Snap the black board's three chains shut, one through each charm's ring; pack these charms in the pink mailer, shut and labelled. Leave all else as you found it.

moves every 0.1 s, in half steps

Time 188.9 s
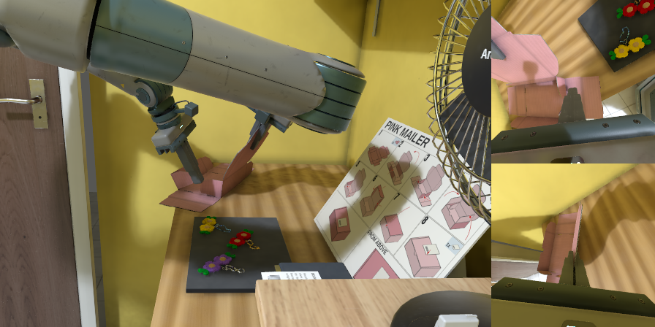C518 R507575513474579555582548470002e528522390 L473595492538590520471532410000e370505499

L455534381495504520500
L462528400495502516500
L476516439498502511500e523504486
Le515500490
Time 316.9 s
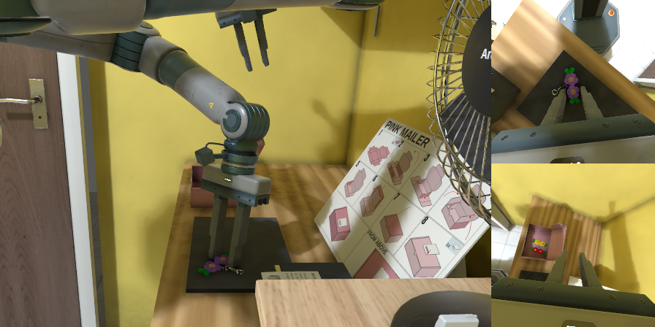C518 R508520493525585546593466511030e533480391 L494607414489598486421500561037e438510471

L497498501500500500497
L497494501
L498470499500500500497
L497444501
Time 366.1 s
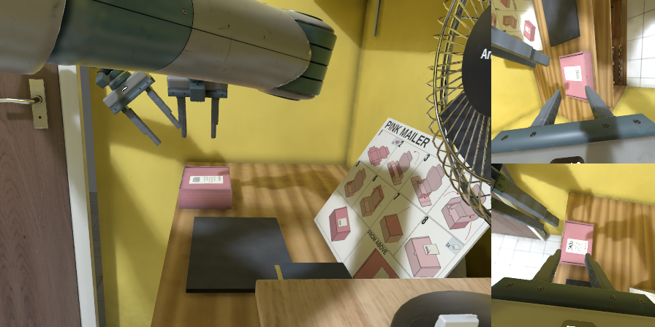C518 R473562485497588547600499508060e514509377 L451568504565576506424565494060e329490478

R499496490 L495492501500500504500
hold
hold
hold
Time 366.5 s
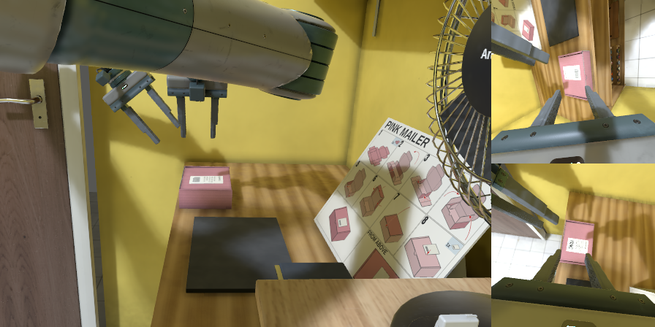C518 R473562485496588547600500508060e514509377 L451568504564577505424564493060e329489478

R500496496
hold
hold
hold
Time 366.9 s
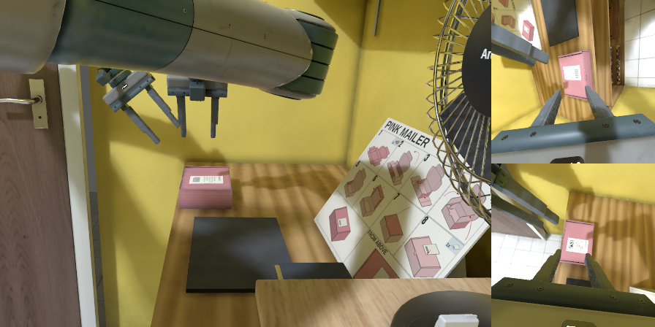C518 R473562484496588547600500508060e514509377 L451567504564577505424564493060e329489478

hold
hold
hold
hold
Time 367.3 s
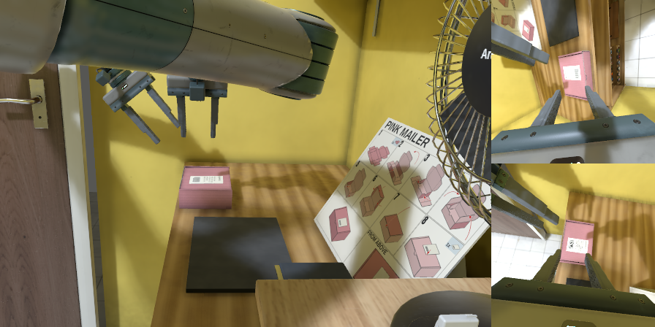C518 R473562484496588547600500508060e514509377 L451567504564577505424564493060e329489478

done
